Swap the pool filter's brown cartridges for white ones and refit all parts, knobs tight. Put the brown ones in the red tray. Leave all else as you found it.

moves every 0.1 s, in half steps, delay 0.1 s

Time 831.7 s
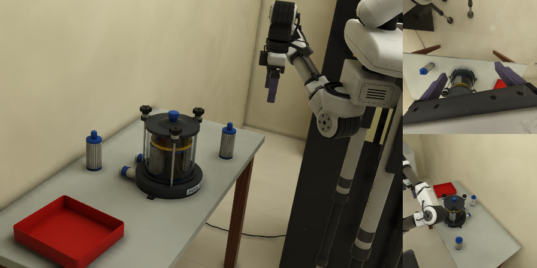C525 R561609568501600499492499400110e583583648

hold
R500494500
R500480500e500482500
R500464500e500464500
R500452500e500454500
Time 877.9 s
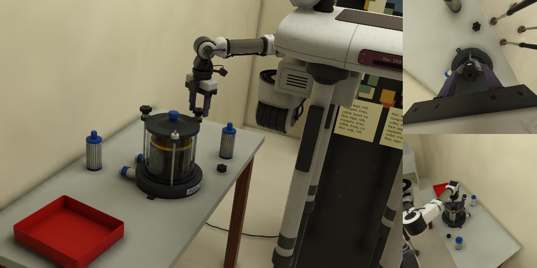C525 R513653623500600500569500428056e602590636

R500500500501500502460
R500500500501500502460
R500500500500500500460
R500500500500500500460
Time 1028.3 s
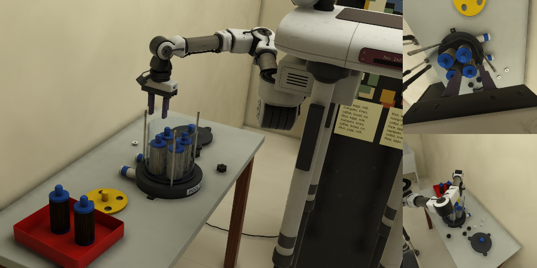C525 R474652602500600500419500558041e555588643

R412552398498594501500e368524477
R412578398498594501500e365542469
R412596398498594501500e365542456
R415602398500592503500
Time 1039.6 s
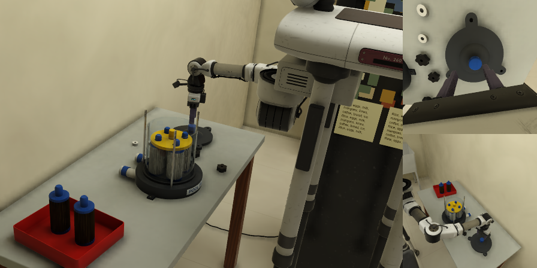C525 R511694694500600499509501600058e586622646

R499508506
hold
hold
hold
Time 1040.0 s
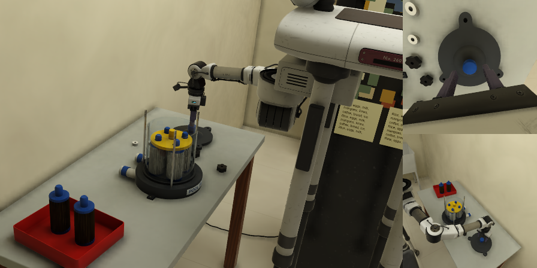C525 R511696695500600500509500600058e585623646

R499510498
R499522498e497520500
R500538500
R498546501
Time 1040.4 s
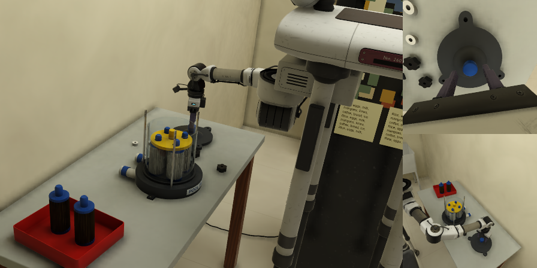C525 R510701695500600500509500600058e585626646

R498538501
R500524500
R500510500
hold
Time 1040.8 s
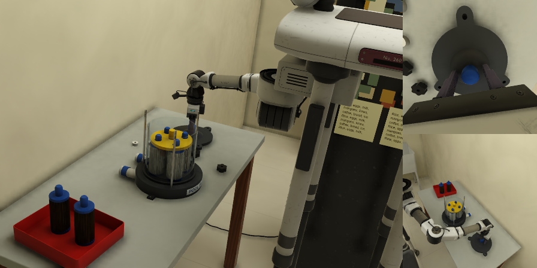C525 R510706695500600500509500600058e584629646

hold
R500500500500500500460
R500500500500500500460
R500500500500500500460
hold
R500500500500500500460
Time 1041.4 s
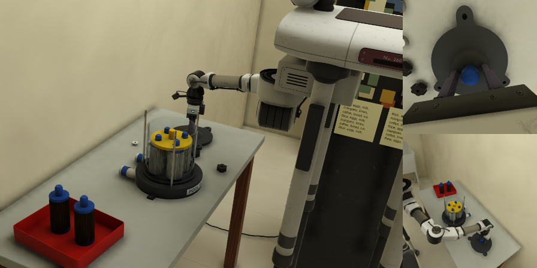C525 R510706695500600500509500600041e584629646

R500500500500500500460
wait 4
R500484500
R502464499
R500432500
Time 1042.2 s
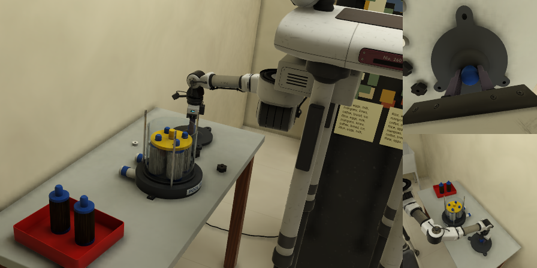C525 R510705695500600500509500600035e585627646

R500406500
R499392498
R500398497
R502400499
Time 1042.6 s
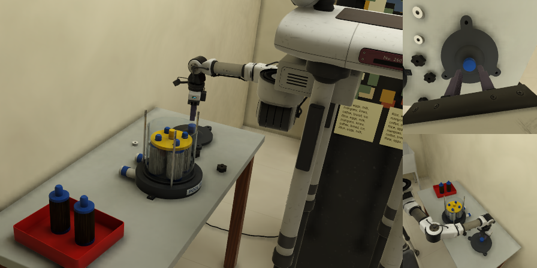C525 R510686695500600501509499600025e586616646

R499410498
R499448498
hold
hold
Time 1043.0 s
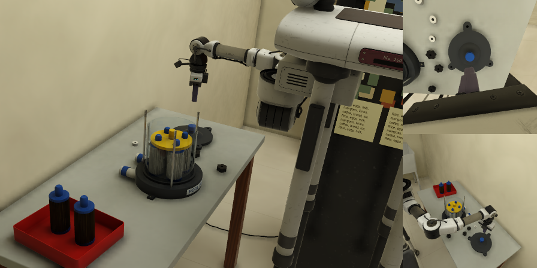C525 R510671695500600501509499600000e586610646

R502512499500500500540
R503528498500500500540
R502554499500500500540
R501576502500500500540
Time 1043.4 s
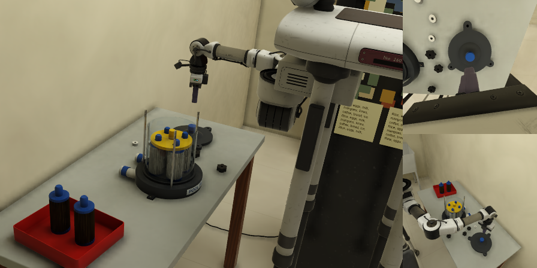C525 R511675695500600500509500600000e587613646

R500586503500500500540
R500582503500500500536
R500562500
R500540500
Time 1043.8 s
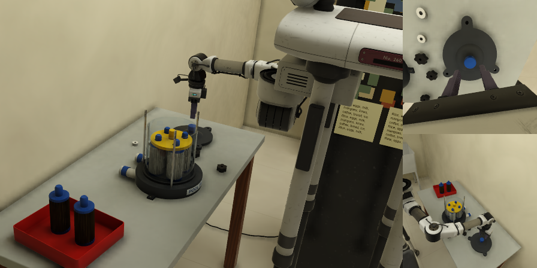C525 R511692695500600500509500600057e586621646

R500520500
hold
hold
hold
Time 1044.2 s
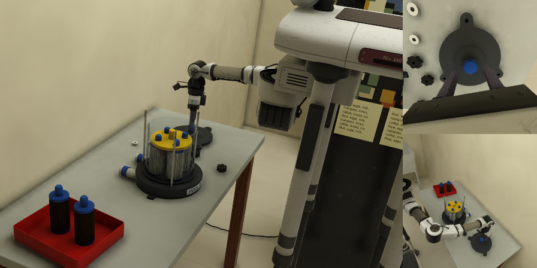C525 R511696695500600500509500600058e586622646

R501510502
R501524502
R500540503
R498548501
R500542500
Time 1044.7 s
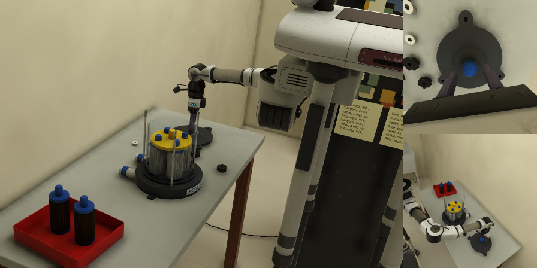C525 R511702695500600500509500600058e584626646

R500528500
hold
hold
hold
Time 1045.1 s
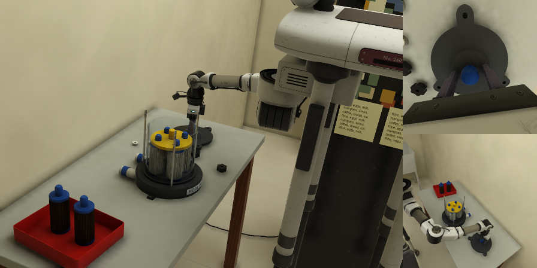C525 R511707695500600500509500600058e584628646

R500500500500500500460
R500500500500500500460
R500500500500500500460
hold
R500500500500500500460
R500500500500500500460
